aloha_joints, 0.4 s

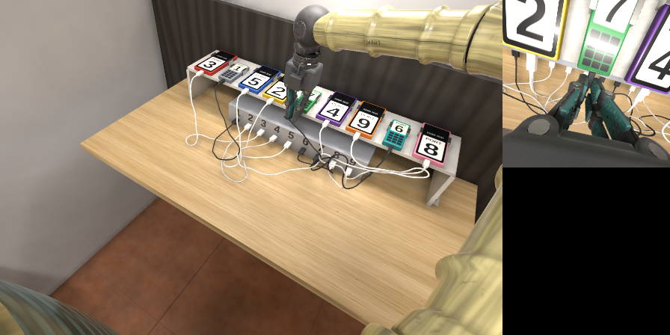R joints 112 39 59 92 108 74 -112, 819 -212 955, 0 1 -100, -38 -92 -1, 9. Torso joints 614. Camera 145 -172 1427, 68 7 -73, 16 -98 6
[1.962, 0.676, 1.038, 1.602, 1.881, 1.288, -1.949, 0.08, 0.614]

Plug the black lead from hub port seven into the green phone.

[1.967, 0.678, 1.035, 1.611, 1.874, 1.286, -1.940, 0.00, 0.614]
